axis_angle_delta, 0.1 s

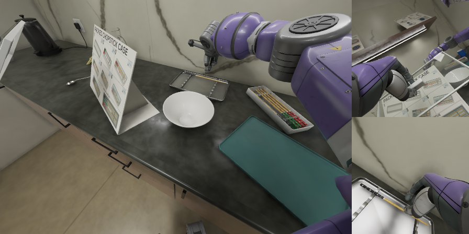R 744 -343 242, 6 -5 -100, 74 -66 8, 12, tips 15 33 124, 24 60 125, 7 61 125, -10 41 66. L 538 281 482, 24 -61 -76, -27 71 -65, 7, tips 16 -33 124, 21 -55 125, 4 -55 124, -12 -53 121. Base. Head -14 49. Camera 180 -19 556, 64 -16 -75, -25 -97 0

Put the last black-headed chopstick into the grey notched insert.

right position: 0.9 0.5 -2.0; rotation: -0.54 -0.64 0.55 1.1; gripper: 1.2; thumb: 0.0 0.0 0.0; middle: 0.0 0.0 0.0; ring: 0.0 0.0 0.0
left position: 0.0 0.0 0.0; rotation: -0.74 -0.60 -0.31 0.1; gripper: 0.0; thumb: 0.0 -1.6 -0.5; index: -0.1 1.0 -0.4; middle: 0.0 0.3 -0.1; ring: 0.0 0.1 -0.1
base: 0.0 0.0 0.0
head: 0.1 0.0
